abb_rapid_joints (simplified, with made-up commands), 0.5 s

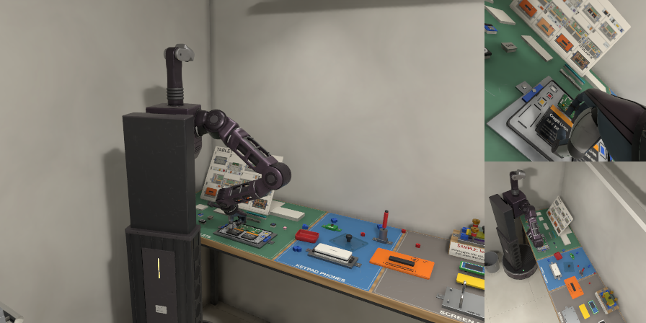R joints -34 58 -54 130 -41 -72 105, 146 -217 21, 0 -1 -100, 95 -32 0, 15, tips 14 20 90, 14 59 91, 5 36 61, -8 34 55, -18 33 49. Torso joints 789. Base. Camera -1352 -612 754, 94 23 -27, 24 -97 1
MoveAbsJ [-33.5,58.2,-53.7,130.2,-41.0,-72.4,105.4], v10, fine, tool0;
g_MoveTo 14.8;
Set_thumb [14.2,20.4,90.3];
Set_index [14.2,59.1,91.1];
Set_middle [5.2,36.5,61.1];
Set_ring [-8.4,33.6,54.9];
Set_little [-17.7,32.7,49.4];
Set_torso [788.6];
Set_base [0.0,0.0,0.0];

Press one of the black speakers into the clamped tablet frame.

MoveAbsJ [-35.1,58.4,-52.0,131.7,-41.2,-71.1,102.5], v20, fine, tool0;
g_MoveTo 25.7;
Set_thumb [13.2,12.5,90.6];
Set_index [13.1,65.9,91.2];
Set_middle [5.2,36.6,61.6];
Set_ring [-8.4,33.7,55.3];
Set_little [-17.5,32.7,49.9];
Set_base [-0.1,-0.1,0.0];
